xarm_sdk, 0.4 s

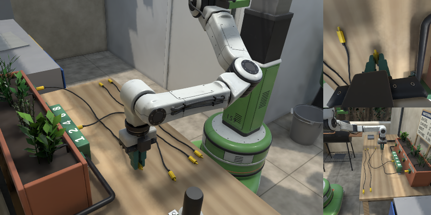R 789 252 43, 0 0 -100, 100 -6 0, 13. Base. Camera 1109 761 613, -52 -67 -53, -80 59 5
arm.set_servo_cartesian([788.8, 252.2, 42.6, 179.9, 0.1, 86.7])
arm.set_gripper_position(114)
base.move(0.0, 0.0, 0.0)

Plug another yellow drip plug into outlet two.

arm.set_servo_cartesian([791.2, 217.8, 117.3, 180.2, 0.0, 57.8])
arm.set_gripper_position(2)
